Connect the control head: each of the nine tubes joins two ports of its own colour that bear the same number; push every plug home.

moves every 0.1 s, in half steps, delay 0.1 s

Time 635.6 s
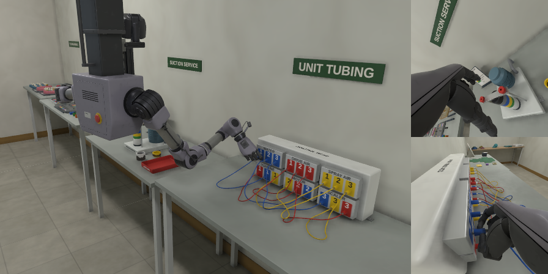C518 R571649628553581526525515404000t509542606i522559610m505545563r488543556l472540551e480635594 L381606755480594529445514418096t515512623i526395624m505394625r484394622l460398603e300578693

R521486533508504491500
R524486533506500494500t513523482i498467474
R520484531
hold
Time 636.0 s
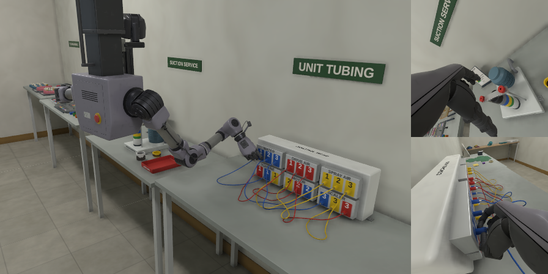C518 R573649630557577527522518404000t508544605i522561610m505545563r488543556l472540551e480634596 L380606754480594529445514418096t515512623i526395624m505394625r484394622l460398603e300578693

hold
R510492514t513522483i498467475
R501500498t510515490i498472482m500499501r500499502l500499501
R496502492t506499498i499488494m500497505r500499505l500499504
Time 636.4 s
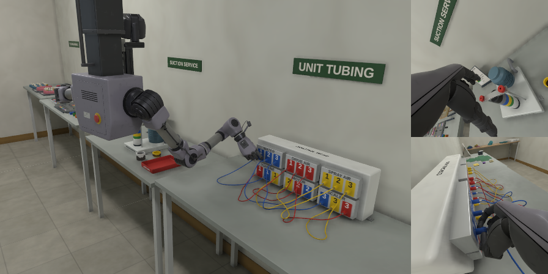C518 R573649630557577528522518404000t508545606i522562610m505546563r488543556l472540551e479634595 L380606754480594529445514418096t515512623i526395624m505394625r484394622l460398603e300578693

R489498491t505494502i499494499m500500508r500496507l501497506
R475486483t505490502i500501499m500501508r500498508l501498506
R457470474t506487502i501506499m500500507r500499507l500499504
R442460468494492506500t506485501i501510498r500500504l500500503
